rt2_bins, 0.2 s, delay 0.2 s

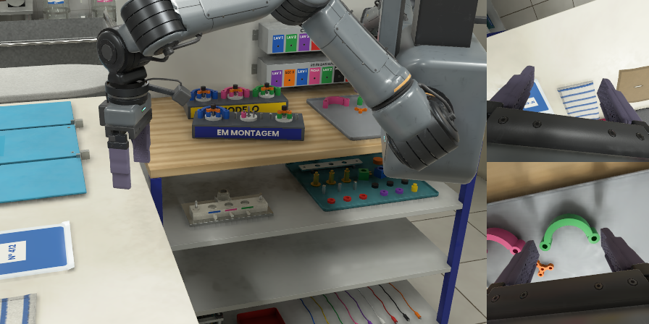R 88 -896 60, 0 0 -100, -89 -45 0, 92. L 529 414 306, 0 0 -100, 0 100 0, 94. Base. Camera 190 1344 770, 14 -90 -42, -99 -17 2

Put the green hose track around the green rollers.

0 131 124 125 128 128 128 5 128 128 128 128 128 128 0 128 128 128
